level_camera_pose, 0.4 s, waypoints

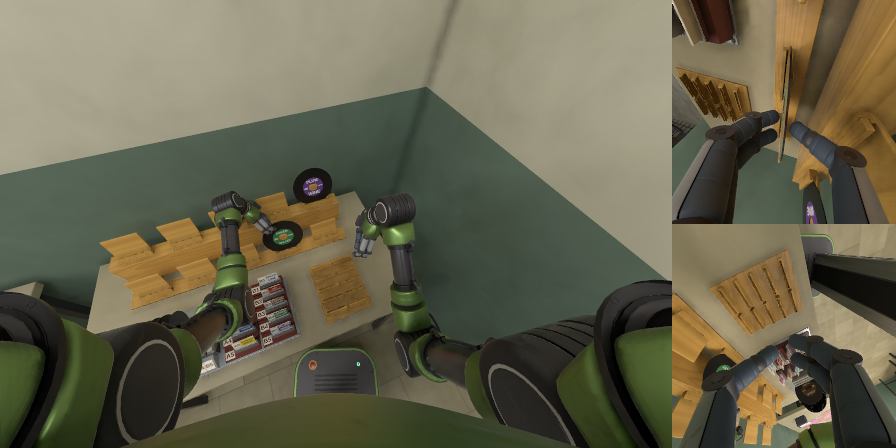R 72 651 337, -27 93 -26, 10 -24 -97, 12, tips 0 -15 145, 12 14 147, -12 14 147. L -276 797 517, 48 87 -7, -35 26 90, 11, tips 0 15 145, 12 -14 147, -12 -14 147. Base. Camera 974, 0 83 56, 100 0 0
R518663334473593474510476403012t500500500i500500500m500500500 L431699379548587493465526590011t500500500i500500500m500500500 B500500500

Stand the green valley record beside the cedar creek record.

R518663334473593474510476403011t500501500 L431699379548587494465526590002t500496501i500506500m500505500
